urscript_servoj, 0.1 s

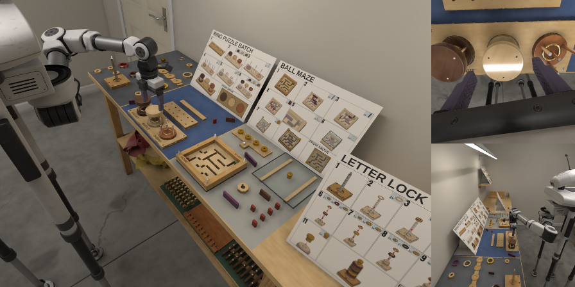R joints -77 99 77 135 74 93 110, 567 48 113, 0 0 -100, 20 -98 0, 86. Torso joints 612. Base. Camera 181 -800 696, 49 57 -66, 78 -63 4
servoj([-1.3481, 1.7329, 1.3389, 2.3484, 1.2938, 1.6202, 1.9144])
rq_move(57)
set_torso([0.612])
set_base([0.000, 0.000, 0.0000])

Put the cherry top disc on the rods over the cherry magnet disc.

servoj([-1.3458, 1.7339, 1.3396, 2.3478, 1.2939, 1.6199, 1.9117])
set_base([0.000, -0.004, 0.0001])
